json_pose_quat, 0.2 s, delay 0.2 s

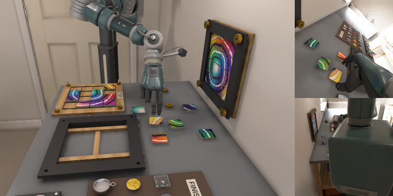R 327 -686 68, 1 -1 -100, 16 -99 1, 62, tips 15 8 124, 24 85 125, 6 85 125, -10 40 66, -21 39 59. Base. Camera 421 -1369 452, -16 87 -46, 98 19 2
{"arm": {"position": [0.327, -0.686, 0.068], "rotation": [0.005, 0.997, 0.078, 0.005], "gripper": 0.062, "thumb": [0.015, 0.008, 0.124], "index": [0.024, 0.085, 0.125], "middle": [0.006, 0.085, 0.125], "ring": [-0.010, 0.040, 0.066], "little": [-0.021, 0.039, 0.059]}, "base": [0.000, 0.000, 0.000]}

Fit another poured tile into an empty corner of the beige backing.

{"arm": {"position": [0.330, -0.688, 0.022], "rotation": [0.000, 0.997, 0.082, 0.004], "gripper": 0.061}}
